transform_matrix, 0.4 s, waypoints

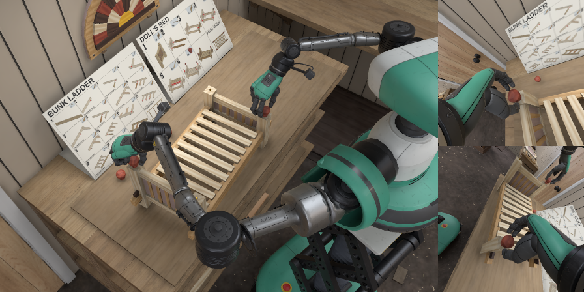R 445 9 214, 0 0 -100, -5 100 0, 39, tips 15 19 125, 24 74 125, 6 74 125, -10 41 64, -21 39 59. L 519 478 278, 0 -1 -100, -84 -54 0, 39, tips 15 -19 124, 24 -74 125, 6 -74 125, -10 -40 64, -22 -39 59. Base. Camera -172 722 1320, 44 -37 -82, -64 -77 0
right matrix: -0.999 -0.046 0.002 0.445 -0.046 0.999 0.001 0.009 -0.002 0.001 -1.000 0.214; gripper: 0.039; thumb: 0.015 0.019 0.125; index: 0.024 0.074 0.125; middle: 0.006 0.074 0.125; ring: -0.010 0.041 0.064; little: -0.021 0.039 0.059
left matrix: 0.542 -0.840 0.001 0.519 -0.840 -0.542 -0.009 0.478 0.008 0.004 -1.000 0.278; gripper: 0.039; thumb: 0.015 -0.019 0.124; index: 0.024 -0.074 0.125; middle: 0.006 -0.074 0.125; ring: -0.010 -0.040 0.064; little: -0.022 -0.039 0.059
base: 0.000 0.000 0.000

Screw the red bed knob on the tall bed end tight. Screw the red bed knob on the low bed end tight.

right matrix: -0.605 -0.797 -0.001 0.445 -0.797 0.605 0.003 0.009 -0.002 0.003 -1.000 0.214; gripper: 0.040; thumb: 0.014 0.019 0.125; ring: -0.010 0.041 0.066
left matrix: 0.992 -0.125 0.003 0.519 -0.125 -0.992 -0.001 0.478 0.003 0.000 -1.000 0.278; gripper: 0.040; ring: -0.010 -0.040 0.066; little: -0.021 -0.040 0.059
